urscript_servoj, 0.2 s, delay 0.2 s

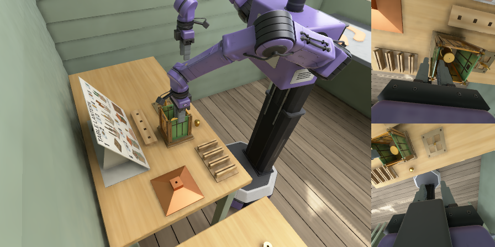R joints 139 42 49 119 95 86 -148, 424 -162 323, -1 0 -100, 3 -100 0, 38. L joints 120 7 36 89 -33 -57 -106, 519 70 167, 0 0 -100, 14 -99 0, 24. Torso joints 825. Base. Camera 708 696 806, -23 -66 -72, -95 31 2
servoj([2.4238, 0.7380, 0.8623, 2.0716, 1.6522, 1.5031, -2.5843]) # right
rq_move(152) # right
servoj([2.0871, 0.1148, 0.6297, 1.5543, -0.5813, -0.9863, -1.8456]) # left
rq_move(190) # left
set_torso([0.825])
set_base([0.000, 0.000, 0.0000])

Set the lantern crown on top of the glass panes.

servoj([2.1771, 0.6771, 0.7922, 1.9456, 1.5512, 1.2798, -2.5858]) # right
servoj([2.1639, 0.3289, 0.6127, 1.5521, -0.5506, -1.1384, -1.9814]) # left
set_base([0.000, 0.000, -0.0001])
